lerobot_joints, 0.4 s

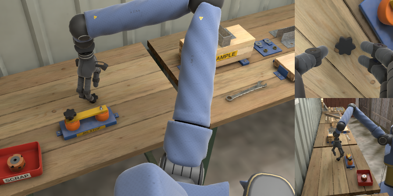R joints 6 129 -12 116 -67 33 33, 499 -655 71, 0 1 -100, 10 99 1, 60, tips 0 -42 176, 15 41 178, -15 40 178. Torso joints 460. Base. Camera 63 290 1035, 14 -69 -71, -98 -20 0
{"j1.pos": 5.9, "j2.pos": 129.2, "j3.pos": -11.5, "j4.pos": 116.3, "j5.pos": -67.3, "j6.pos": 32.7, "j7.pos": 32.6, "grip.pos": 39, "thumb_x.pos": 0.0, "thumb_y.pos": -41.8, "thumb_z.pos": 176.3, "index_x.pos": 15.2, "index_y.pos": 40.6, "index_z.pos": 177.9, "middle_x.pos": -15.2, "middle_y.pos": 40.2, "middle_z.pos": 178.2, "t1.pos": 460.0, "forward.pos": 0.0, "left.pos": 0.0, "turn_left.pos": 0.0}

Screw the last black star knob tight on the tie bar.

{"j1.pos": 5.2, "j2.pos": 127.1, "j3.pos": -12.5, "j4.pos": 117.4, "j5.pos": -66.2, "j6.pos": 29.6, "j7.pos": 33.7, "grip.pos": 30, "thumb_x.pos": 0.0, "thumb_y.pos": -34.6, "thumb_z.pos": 176.3, "index_x.pos": 15.2, "index_y.pos": 33.0, "index_z.pos": 178.0, "middle_x.pos": -15.2, "middle_y.pos": 32.6, "middle_z.pos": 178.2, "t1.pos": 460.0, "forward.pos": 0.0, "left.pos": 0.0, "turn_left.pos": 0.0}
